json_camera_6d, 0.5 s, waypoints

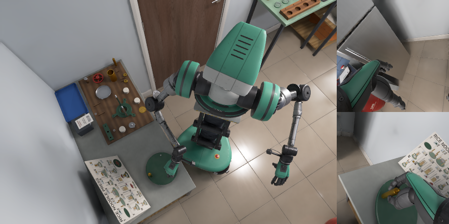R 33 390 1496, 6 38 92, -56 78 -28, 12, tips 14 35 124, 24 61 125, 6 63 125, -10 43 56, -22 42 51. L 648 380 1421, 6 38 92, 18 -91 36, 96, tips 15 12 123, 21 -106 124, 4 -106 125, -13 -107 122, -28 -104 102. Base. Camera 1609, -5 -39 -92
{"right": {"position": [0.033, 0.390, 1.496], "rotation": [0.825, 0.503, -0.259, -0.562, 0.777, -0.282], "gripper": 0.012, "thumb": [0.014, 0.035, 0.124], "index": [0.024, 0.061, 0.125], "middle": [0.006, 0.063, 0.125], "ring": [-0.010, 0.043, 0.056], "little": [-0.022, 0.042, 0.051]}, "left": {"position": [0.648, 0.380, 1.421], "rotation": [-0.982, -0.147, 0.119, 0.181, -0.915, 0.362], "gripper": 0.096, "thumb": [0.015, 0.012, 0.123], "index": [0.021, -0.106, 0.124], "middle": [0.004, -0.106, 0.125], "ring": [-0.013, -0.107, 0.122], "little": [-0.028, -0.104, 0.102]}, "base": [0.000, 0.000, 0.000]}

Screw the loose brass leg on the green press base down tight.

{"right": {"position": [0.030, 0.392, 1.494], "rotation": [-0.041, 0.924, -0.380, -0.998, -0.021, 0.056], "gripper": 0.000, "thumb": [0.016, 0.047, 0.120], "index": [0.023, 0.057, 0.124], "middle": [0.006, 0.061, 0.123], "ring": [-0.011, 0.043, 0.056], "little": [-0.021, 0.041, 0.051]}, "left": {"position": [0.648, 0.380, 1.421], "rotation": [-0.982, -0.147, 0.119, 0.181, -0.915, 0.361], "gripper": 0.096, "thumb": [0.015, 0.012, 0.123], "index": [0.021, -0.106, 0.124], "middle": [0.004, -0.106, 0.125], "ring": [-0.013, -0.107, 0.122], "little": [-0.028, -0.104, 0.102]}, "base": [0.000, 0.000, 0.000]}
